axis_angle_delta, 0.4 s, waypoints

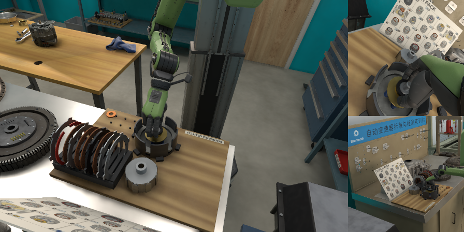R 399 -266 84, 4 -1 -100, 95 -30 4, 39, tips 15 19 124, 24 73 125, 6 73 125, -10 40 65. Base. Camera 930 -241 617, -75 4 -66, -1 100 7

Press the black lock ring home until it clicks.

position: -0.1 -0.1 0.7; rotation: 0.05 0.25 -0.97 0.5; gripper: 2.4; thumb: 0.1 1.1 -0.1; index: -0.1 -0.6 -0.1; middle: 0.0 -0.7 -0.2; ring: 0.0 0.0 -0.2
